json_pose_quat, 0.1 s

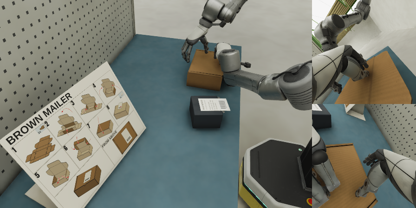R 665 -10 949, -15 -12 -98, 78 59 -19, 95, tips 10 -4 133, 25 107 135, 7 107 135, -12 107 131. L 546 10 954, 15 -53 -84, -16 82 -55, 8, tips 17 -39 134, 25 -63 136, 7 -64 135, -11 -64 131. Base. Camera 556 1108 1540, 22 -74 -63, -96 -28 0
{"right": {"position": [0.665, -0.010, 0.949], "rotation": [0.043, -0.445, -0.890, 0.088], "gripper": 0.095, "thumb": [0.010, -0.004, 0.133], "index": [0.025, 0.107, 0.135], "middle": [0.007, 0.107, 0.135], "ring": [-0.012, 0.107, 0.131]}, "left": {"position": [0.546, 0.010, 0.954], "rotation": [0.049, -0.097, 0.953, -0.282], "gripper": 0.008, "thumb": [0.017, -0.039, 0.134], "index": [0.025, -0.063, 0.136], "middle": [0.007, -0.064, 0.135], "ring": [-0.011, -0.064, 0.131]}, "base": [0.000, 0.000, 0.000]}

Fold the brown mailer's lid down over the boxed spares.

{"right": {"position": [0.657, -0.010, 0.933], "rotation": [0.033, -0.446, -0.891, 0.079], "gripper": 0.096, "thumb": [0.009, -0.005, 0.133], "ring": [-0.012, 0.108, 0.131]}, "left": {"position": [0.545, 0.011, 0.951], "rotation": [0.049, -0.098, 0.953, -0.281], "gripper": 0.021, "thumb": [0.015, -0.026, 0.136], "middle": [0.006, -0.064, 0.136]}}
